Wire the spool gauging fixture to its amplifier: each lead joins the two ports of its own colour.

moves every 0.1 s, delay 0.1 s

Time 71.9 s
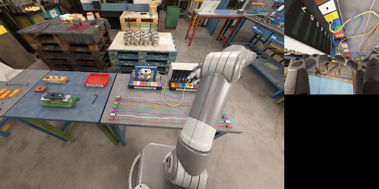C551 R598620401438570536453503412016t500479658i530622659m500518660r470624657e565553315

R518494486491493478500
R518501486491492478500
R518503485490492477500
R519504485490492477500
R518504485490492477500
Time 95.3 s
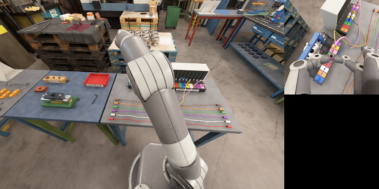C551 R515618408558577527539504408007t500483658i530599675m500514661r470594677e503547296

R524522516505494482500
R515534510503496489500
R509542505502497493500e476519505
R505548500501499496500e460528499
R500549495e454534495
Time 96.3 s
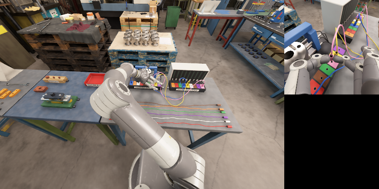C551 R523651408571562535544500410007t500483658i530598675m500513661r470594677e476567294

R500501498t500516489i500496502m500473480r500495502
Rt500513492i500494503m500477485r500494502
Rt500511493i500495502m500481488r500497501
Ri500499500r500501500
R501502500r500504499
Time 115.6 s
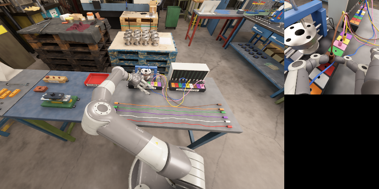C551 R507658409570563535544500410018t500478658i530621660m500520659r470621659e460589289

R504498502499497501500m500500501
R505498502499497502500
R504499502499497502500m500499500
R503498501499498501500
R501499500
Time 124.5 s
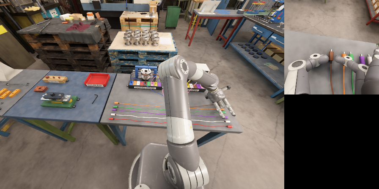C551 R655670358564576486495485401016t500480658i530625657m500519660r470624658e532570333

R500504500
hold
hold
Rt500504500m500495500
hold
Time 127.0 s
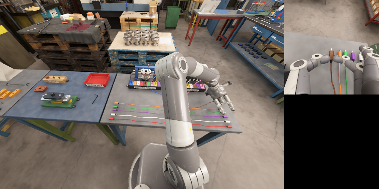C551 R650659358564576486495485401007t500483659i530594677m500513661r470598675e528563327

Rr500498501
R499498500500500501500
R498493502502501503500
R496486504503503505500
R494478506505505509500
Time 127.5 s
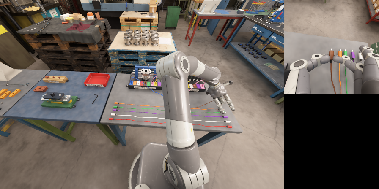C551 R649656359560579486494487401007t500484659i530594677m500513661r470596676e529560325

R492469509507507513500
R490460511509508516500t500515491m500477485
R488455513510509518500t500517489m500473481
R486454515511510520500t500519487m500470478
R487459517511510520500t500521486m500467475
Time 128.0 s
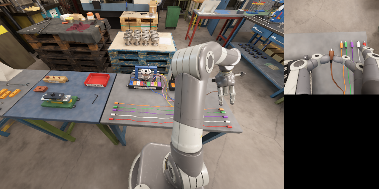C551 R642635366533594494480500402007t500484659i530594677m500513661r470596676e542548314

R487466518511510520500t500523483m500464471
R487473520511510521500t500524483m500463470
R487480523512510521500
R488486525512510520500
R487491526511510520500
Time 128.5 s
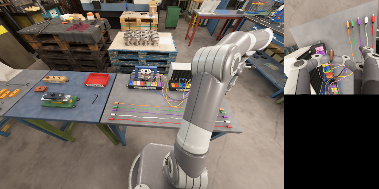C551 R634621378497599511459509409007t500484659i530594677m500513662r470596676e556548312

R487495526511510521500
R488497526512510521500
R488496526512510520500
R486496526512510520500
R486497527512510520500
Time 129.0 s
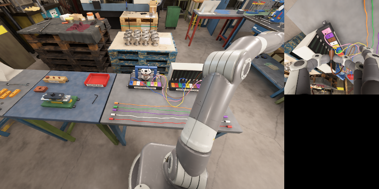C551 R626618393466588534440508421007t500484659i530594677m500513662r470596676e568553314

R487499526512510520500
R487507525512510520500
R487524523511509518500
R490541518508507514500
R495553509505504508500
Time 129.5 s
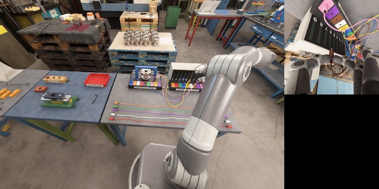C551 R619626406448564556426499432007t500484659i530594677m500513662r470596676e573558318

R499556499502499502500
R500550492501492500500
R500538489500487500500
R501523489500486500500
R500511491500488500500t500525482m500462469
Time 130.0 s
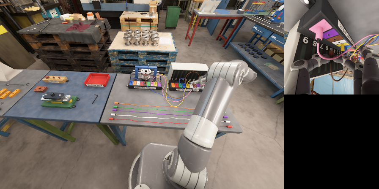C551 R619649402438562549438499422007t500484659i530594677m500513662r470596676e582569323

R500505494500492500500
R499503497499496500500t500523484i500499500m500465473r500499500
Rt500520486i500495502m500469477r500496501
Rt500517489i500493503m500473482r500494502
Rt500514491i500495502m500478486r500494502
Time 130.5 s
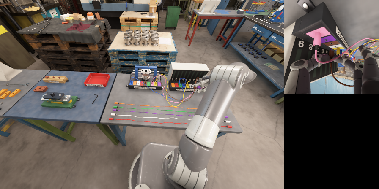C551 R619651401435562543444499417006t500484659i530591678m500514662r470593677e585572323

Rt500513492i500499500m500479487r500498501
R500500500i500503498r500502499
R500502500i500505498
R500505500
R500507501i500503499r500503499
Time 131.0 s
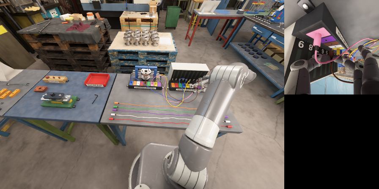C551 R619652401435562543444499417006t500484659i530592677m500513662r470592677e585572324

R500507501499499501500
R500506500
R500505500500500500500
R499503500
R500503500
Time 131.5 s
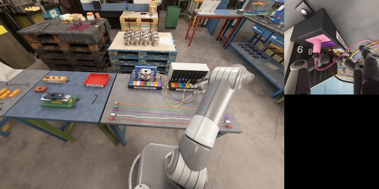C551 R619655401434562543444498417006t500484659i530593677m500513662r470594676e586574324

R501503500
R501503500t500515491i500501500m500477485
R500504500t500517489m500474482
Rt500519487m500470479
Rt500521485m500467475
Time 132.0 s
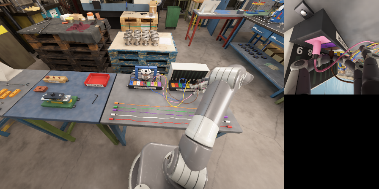C551 R619656401434562543444498417006t500484659i530594677m500514662r470594676e586575325

Rt500523483m500465472
Rt500525481m500462468
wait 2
R501504499m500462469
R501505499
R500506500
R500507500
R500507500
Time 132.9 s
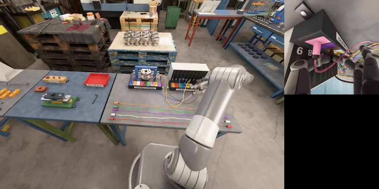C551 R619656401434562543444498417006t500484659i530594677m500514662r470594676e586575325

R500508499
R500509500
R500510500
hold
hold
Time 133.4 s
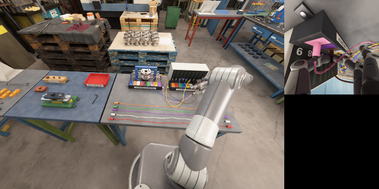C551 R619656402434562543444498417007t500484659i530594677m500514662r470594676e587575325

R500510500
R500511500
R500512500
R500513500
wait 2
R499504500
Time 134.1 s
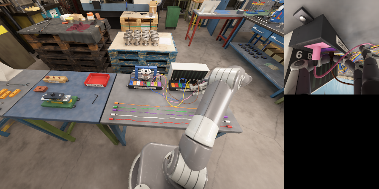C551 R619658401434562543444498417006t500484659i530594677m500514662r470594676e587576325

R499503500499500500500t500520485i500506497m500468475r500506497
R500503500t500508493i500517491m500485489r500517491
R500502500t500498498i500521488m500501497r500522486
R500501500t500495499i500523484m500505498r500523484
R502499499t500495499i500515488m500506499
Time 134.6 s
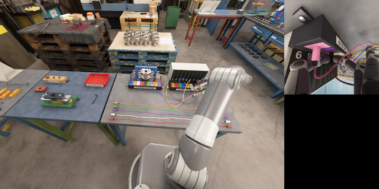C551 R619659401434562542444498417009t500482658i530616665m500515659r470616664e587576325

R503492498t500496500i500508493
R504486498i500504497m500502500r500503497
R504480497
R504476497t500500501m500499500
R502469498
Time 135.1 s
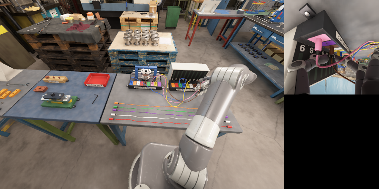C551 R621650400434562543444498417017t500479658i530624658m500519660r470624657e587572323

R499463500
R498452502
R498445501500499499500i500502498
R500445496498497494500
R502452492495495488500r500501500
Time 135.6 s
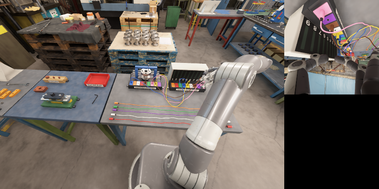C551 R620627400435564542445498417016t500479658i530623658m500518660r470624657e584565318

R504471488492494484500
R506491486491493481500
R508501484491492479500
R507502483491492478500
R507502483490492478500
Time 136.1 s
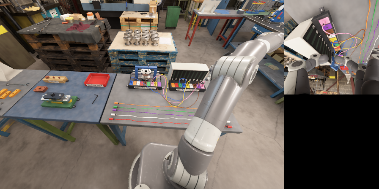C551 R625617391461589522457503410016t500479658i530623659m500518660r470625657e574556315

R508503483490492478500
R508504483490492478500
R507504483489492478500
R507504483489492478500
R507505483490492478500
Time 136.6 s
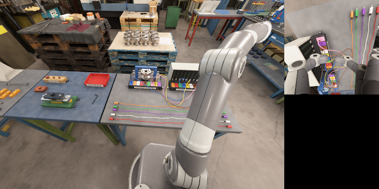C551 R630619381498600501472500404016t500479658i530623659m500518660r470625657e558550313

R507504482490492478500
R507504482490492478500
R507507482490492478500
R508511481489492477500
R510520477490492478500
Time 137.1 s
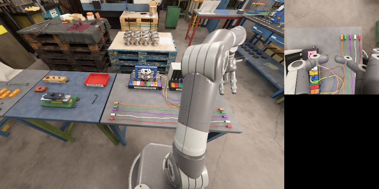C551 R635622370539591486486492401016t500479658i530623659m500518660r470625657e540545309

R511532473491493479500
R513543471493495484500
R512549472495496489500
R512551474497498494500
R510548477498499497500
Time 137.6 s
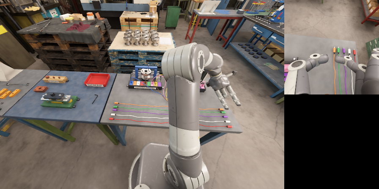C551 R643644356562576482492483402016t500479658i530623659m500518660r470625657e529549313

R508541481
R505532486
R503521491
R502512495
R501505497
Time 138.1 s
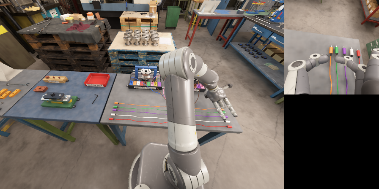C551 R646659349563575481492483402016t500479658i530623659m500518660r470625657e530554319

hold
hold
R500500500
hold
R503503499
R506506498
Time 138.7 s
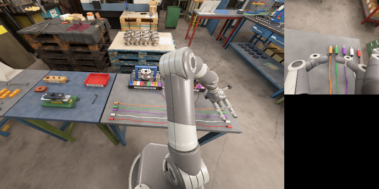C551 R646660349563575481492483402016t500479658i530623659m500518660r470625657e530555320

R508508498
R508509498
R510510498
R511511497
R510512497
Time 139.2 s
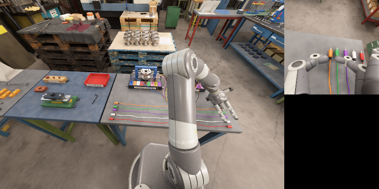C551 R651665347563575481492482402016t500479658i530623659m500518660r470625657e534558324

R507513499501500500500
R504513501e507506506
R502511502e505505505
R500508504e503505504
R500505506
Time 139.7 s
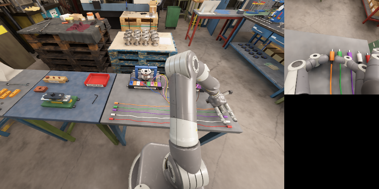C551 R653671348563576482491483402016t500479658i530623659m500518659r470625657e537561327

R500503505
R500503503m500501501
R500502502t500499500
hold
Rm500501501
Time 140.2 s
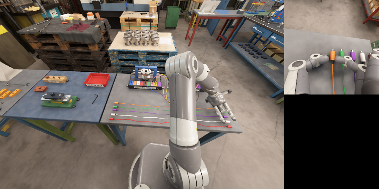C551 R654671350563576482492483402015t500480657i530623659m500518659r470625657e538562328

R500502500
Rt500503501i500502498
Rt500504501
hold
Rt500504500
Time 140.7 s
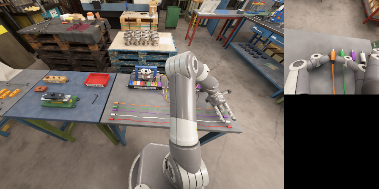C551 R654671350563576482492483402012t500483658i530622659m500519660r470625657e538562328

Rt500504500
hold
Rt500503500
Rt500503500
Rt500503500
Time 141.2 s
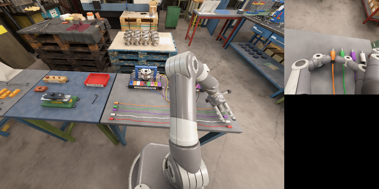C551 R654671350563576481492483402008t500488658i530622659m500519660r470625657e538562328

Rt500499500m500499500
Rt500506495i500501499m500486493r500498502
Rt500515489i500497502m500473484r500494505
Rt500521484i500493505m500466476r500491508
R500500499i500492506r500492507
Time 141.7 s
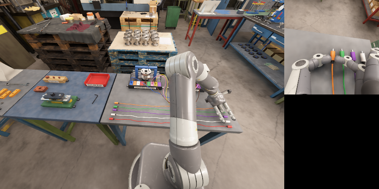C551 R654671350563576481492483402007t500487658i530615665m500518659r470620661e538562328

R500498500t500522483i500495503m500465475r500492506
R499494500t500523482i500498501r500492506
R497489500t500521485i500499500m500468479r500493505
R495484500t500518487i500501499m500473483r500496503
R494481500t500515490i500501499m500477487r500496502
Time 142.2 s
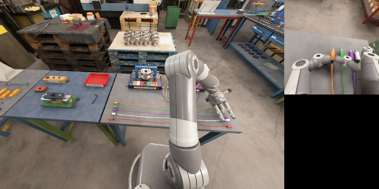C551 R652667350563576482492483402007t500487659i530602674m500517660r470607671e536559325

R493481501t500512492i500503498m500482490r500498501
R493483500i500506497
R494488500r500497501
R496493500
hold
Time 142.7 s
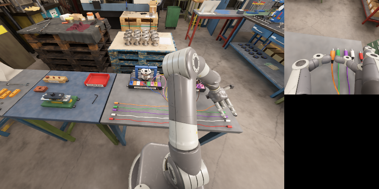C551 R649659350563576482492483402007t500487659i530605672m500517660r470602673e533555321

R500499500i500499500r500496502
R500499500i500498501r500495502
Ri500497502r500495502
Ri500496502r500496502
hold
R498498501500501501500i500499500r500498501
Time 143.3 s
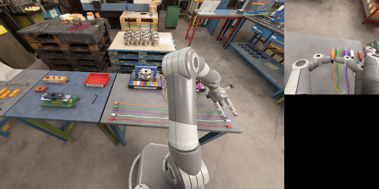C551 R649659350563576482492483402007t500487659i530602674m500517660r470596676e533555320

R495492503502502503500i500498501
R491484506504503506500
R487476508505505509500i500497501
R481468512508507513500t500513491m500480489e516475471
R476460516510508516500t500515489i500498501m500477486e519474466
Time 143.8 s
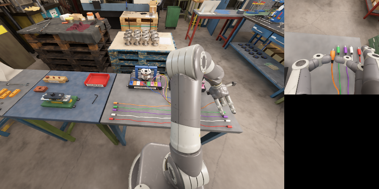C551 R644651353553583483487488402007t500487659i530598675m500517660r470594677e537546311

R473455517511509518500t500518488i500497501m500473483
R470455520512510520500t500520486m500470480
R468460522512510520500t500522484m500467477
R467466524512510520500t500523481m500465473
R466474527513510520500
